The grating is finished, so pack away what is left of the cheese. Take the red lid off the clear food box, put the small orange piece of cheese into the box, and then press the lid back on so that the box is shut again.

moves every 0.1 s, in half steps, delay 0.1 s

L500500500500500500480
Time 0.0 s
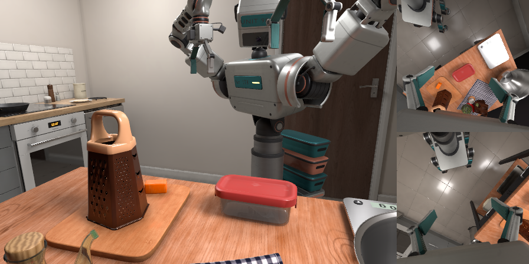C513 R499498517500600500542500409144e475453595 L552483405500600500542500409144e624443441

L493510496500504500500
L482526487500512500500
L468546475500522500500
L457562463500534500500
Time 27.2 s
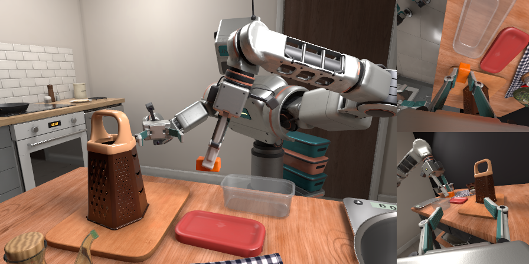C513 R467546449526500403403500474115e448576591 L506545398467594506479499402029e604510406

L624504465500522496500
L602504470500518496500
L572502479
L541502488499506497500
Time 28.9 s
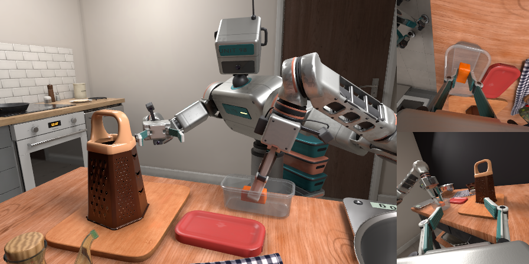C513 R467546449526500403403500474115e448575591 L529562391470595511465500406029e619541407

L500510500500500500510
L500504500500500500504
hold
hold
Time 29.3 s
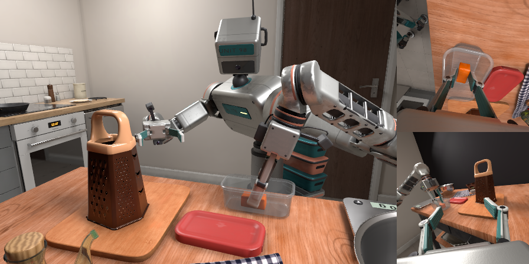C513 R467546449525500403403500475115e448575591 L529565391470595511465500406039e619543407

hold
hold
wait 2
L500480500
L500456500
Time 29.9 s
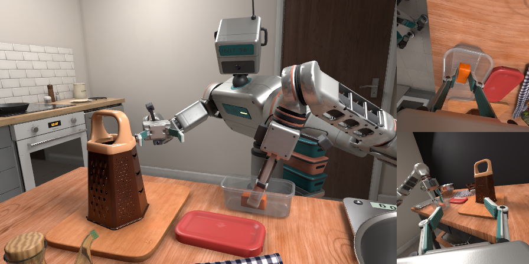C513 R467547449525500403403500475115e448575591 L529565391470595511465500406034e619543407

L499424497499500497500
L494406494499500494540
L475416472496500488540
L450440447493500481540
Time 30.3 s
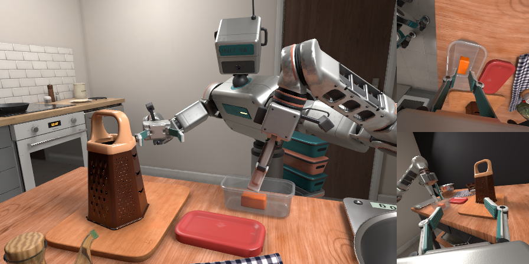C513 R467546449525500403403500475115e448575591 L529553390471595511465500406034e617535406

L432474424489500472540
L421496412487500468540
L417510410487500468540e356388507
L419514414487500473500e348418508
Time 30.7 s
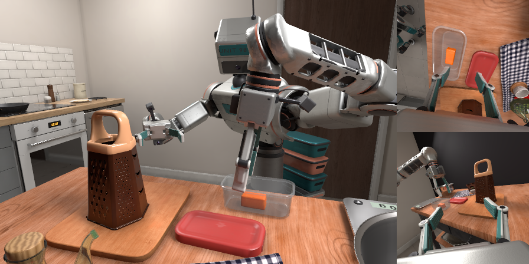C513 R467547449525500403403500475115e448575591 L519548379487599506465501406074e605510406

L430514427489500479500
L444512443492500486500
L465508466
hold
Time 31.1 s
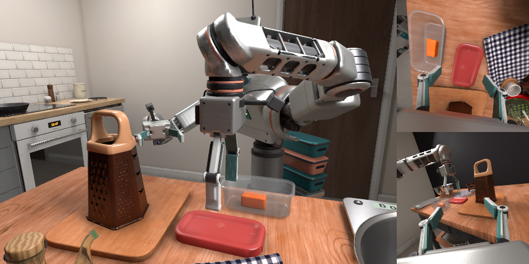C513 R467546449525500403403500475115e448575591 L507550367500600501465501406114e579498408

L495502492497500501500
hold
hold
hold
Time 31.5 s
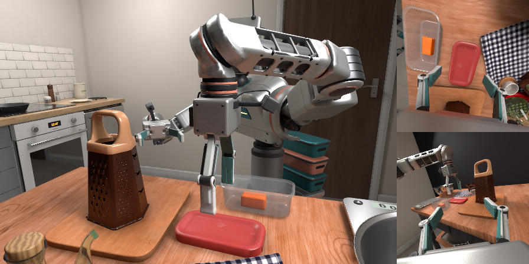C513 R467546449525500403403500475115e448575591 L506550366500600500465500406114e578498409

L500502500
L500504500500500500497
L500526500
L501552498
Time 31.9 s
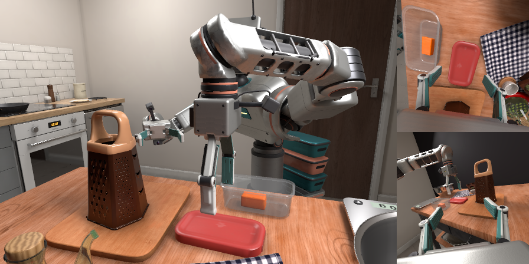C513 R467547449525500403403500475115e448575591 L506551366499600500465500406113e578498408

L501580498
L501592498
L500580500
L500556500
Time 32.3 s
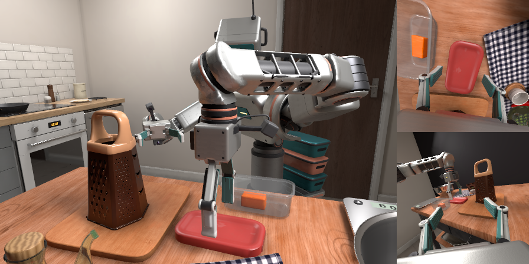C513 R467547449525500403403500475115e448575591 L506563366500600500465500406111e580502406

L500532500
L499516502
hold
L500504500
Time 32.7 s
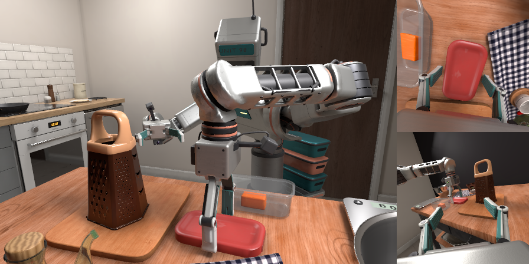C513 R467546449526500403403500474115e448575591 L506569366500600500465500406111e581506405

hold
L501500498500500500476
hold
L500500500
hold
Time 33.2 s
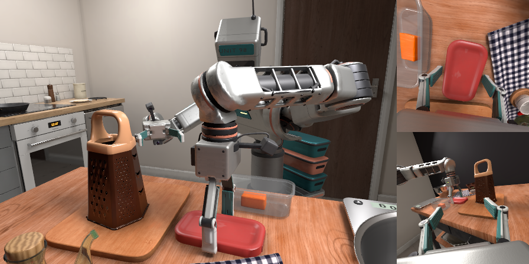C513 R467547449525500403403500475115e448575591 L506569366500600500465500406100e581506405

hold
hold
L500496500
L500480500e500500500
L500456500
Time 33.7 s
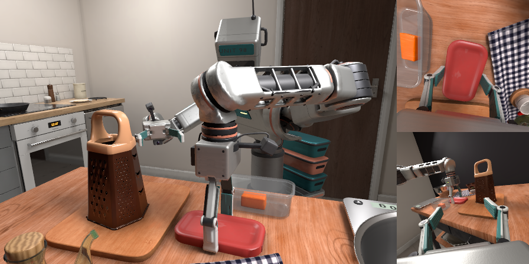C513 R467547449525500403403500475115e448575591 L506569366500600500465500406097e581506405

L500426500503500499500
L503402502504500498500
L514392516513500494500
L532398532523500491500
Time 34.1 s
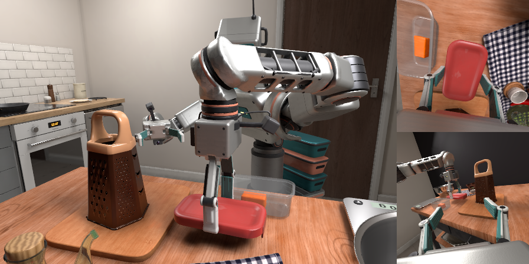C513 R467547449525500403403500475115e448575591 L507555366500600503465503406097e578500408

L555426556531500489500
L574460575535500486500
L583488585536500485500e558498501
L586502585535500486500
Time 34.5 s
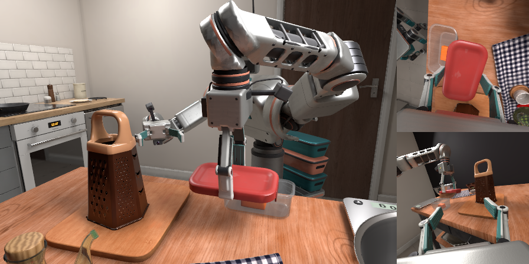C513 R467547449526500403403500474115e448575591 L517545377507598519466520408097e582495410

L575508573528500489500
L558508558521500492500
L536506537
hold
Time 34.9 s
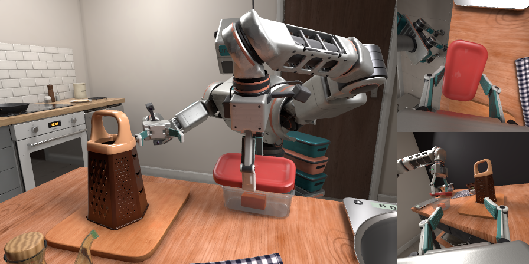C513 R467546449526500403403500474115e448575591 L527546386511594531467533412097e590496409

hold
L502500501501500498500
hold
hold
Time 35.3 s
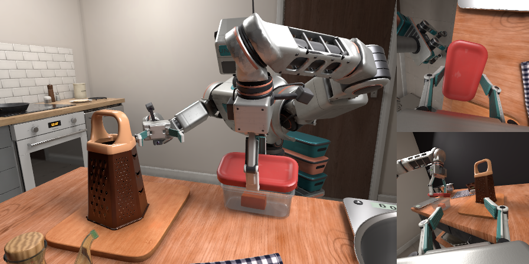C513 R467547449526500403403500474115e448575591 L528546388512594533467535412097e592497409

L500512500
L500524500
L500530500
L500526500
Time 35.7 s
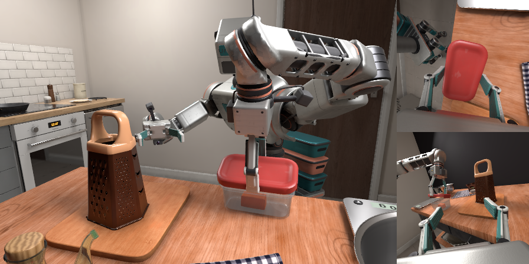C513 R467547449526500403403500474115e448575591 L528549387512594533467535412097e592498408

L502516504
L503508507
L505504510
L504502512
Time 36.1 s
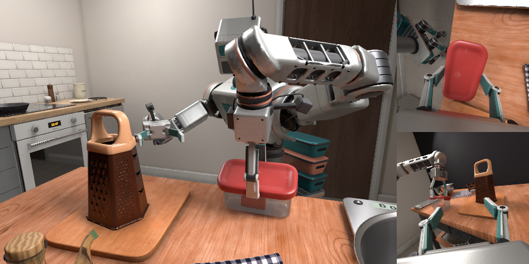C513 R467546449526500403403500474115e448575591 L528551388512594533467535412097e593500408

L505502515496500502500
L505502515492500505500
L506506513483500508500
L507510511475500510500
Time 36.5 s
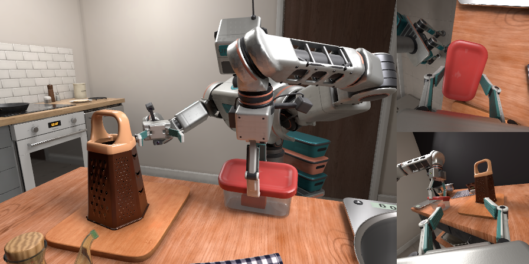C513 R467547449526500403403500474115e448575591 L529552391510595529467531411097e598502408

L505512510469500511500
L504512509466500512500
L502512508469500511500
L500510507475500510500
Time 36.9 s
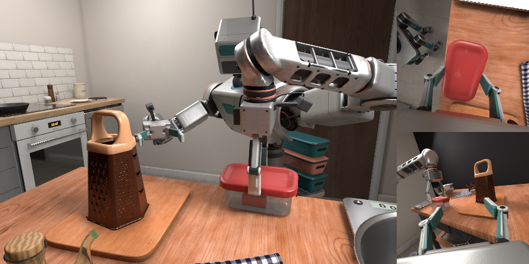C513 R467547449526500403403500474115e448575591 L530554392504599513465514407097e605507407

L500508504480500509500
L500506504484500507500
hold
hold
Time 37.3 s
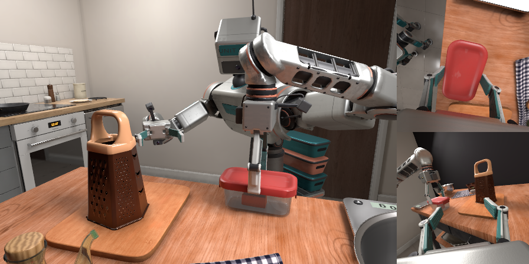C513 R467547449526500403403500474115e448575591 L530555393499600502465501406097e610513407

L500502500
hold
hold
hold
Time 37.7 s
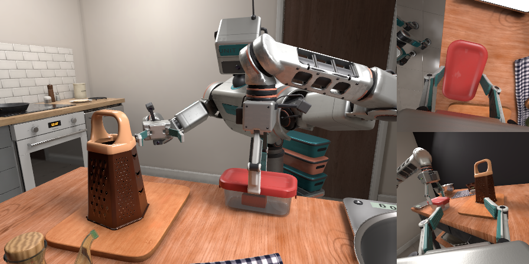C513 R467547449525500403403500474115e448575591 L530555393499600501465500406097e610513407

L500508500
L500514500
L500520500
L500524500
L500530500
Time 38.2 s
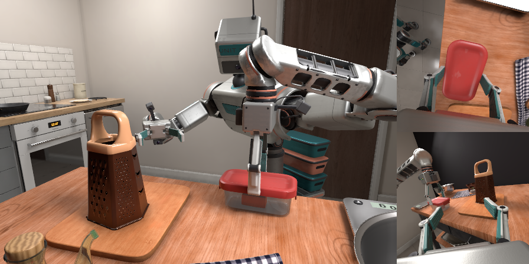C513 R467546449526500403403500474115e448575591 L530556393499600500465500406097e610513407

L500532500500500500500
L501534498
L500530500
L500522500
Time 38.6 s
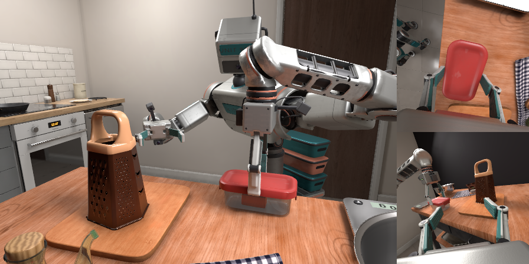C513 R467547449525500403403500475115e448575591 L530556393499600499465499406097e611514407

L500514500
L500508500e498514496
L500502500e501508498
L500500500
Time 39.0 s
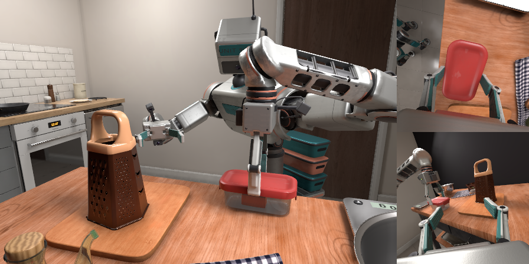C513 R467547449525500403403500475115e448576591 L530556393499600500465499406097e610514407

hold
hold
hold
hold
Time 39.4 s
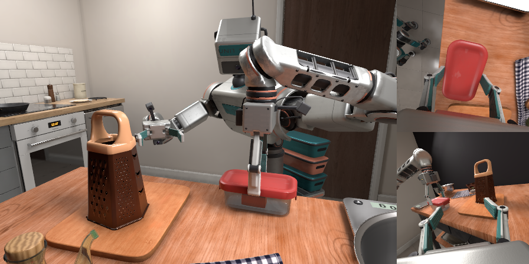C513 R467546449526500403403500474115e448575591 L530556393499600500465500406097e610515406

hold
L500500500500500500528
hold
hold
hold
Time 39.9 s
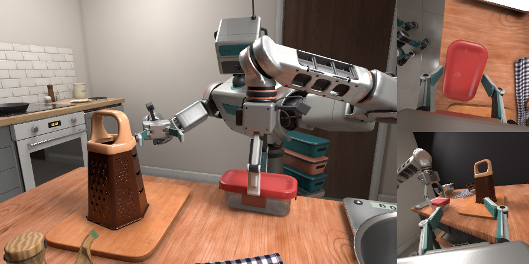C513 R467546449526500403403500474115e448575591 L530556393499600500465500406119e610515406

hold
hold
L500490500
L500468500
L502436501
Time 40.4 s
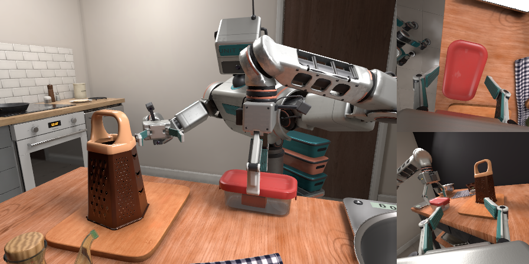C513 R467546449525500403403500475115e448575591 L530555393499600500465500406125e610514407

L503404507
L507384516
L512376534
L519380549e501428532
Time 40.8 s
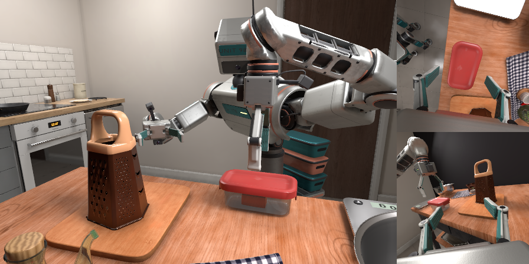C513 R467546449526500403403500474115e448575591 L531540394499600500465500406125e609506409

L524390563e510430537
L523410562e514438537
L519432552e514444535
L514458535e511458528
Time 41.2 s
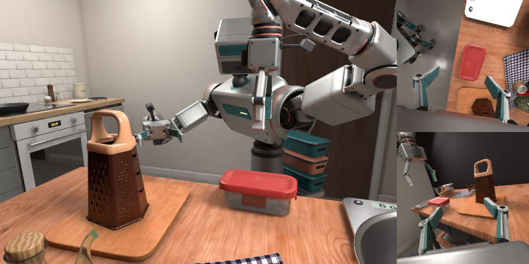C513 R467546449526500403403500474115e448575591 L535522405499600499465499406125e611492416

L507478519e507476516
hold
hold
hold
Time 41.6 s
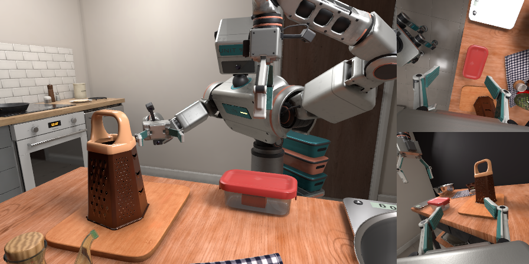C513 R467547449526500403403500474115e448575591 L536519407499600500465500406125e612489418

hold
L500502500
hold
hold
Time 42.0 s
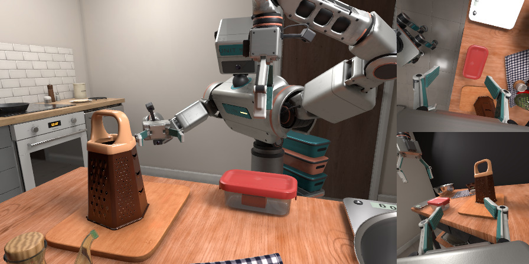C513 R467547449525500403403500475115e448575591 L536519407499600500465500406125e612489418

hold
L500500500
hold
hold
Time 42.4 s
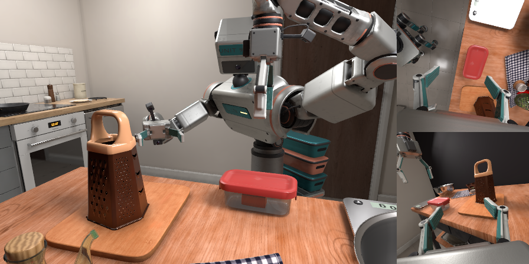C513 R467546449525500403403500475115e448575591 L536519407499600500465500406125e612489418

done
